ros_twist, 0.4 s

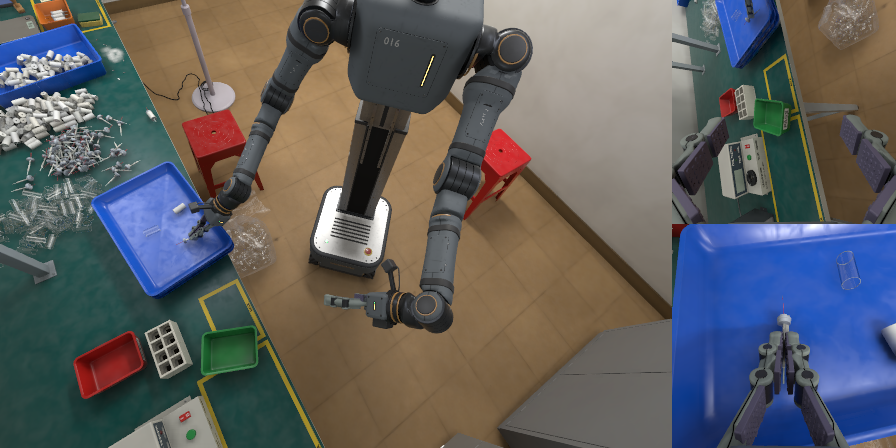R 495 -511 81, 52 -56 -65, -74 -68 0, 2. L 634 -11 291, -8 -76 -65, -37 63 -69, 106. Camera 826 -48 1038, -46 -2 -89, -23 97 9

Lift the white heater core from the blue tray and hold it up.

right_twist: {linear: {x: 0.024, y: 0.120, z: 0.125}, angular: {x: 0.32, y: 0.05, z: 0.00}}
right_gripper: {position: 0.000}
left_twist: {linear: {x: -0.002, y: -0.001, z: 0.001}, angular: {x: 0.00, y: 0.02, z: 0.00}}
left_gripper: {position: 0.052}
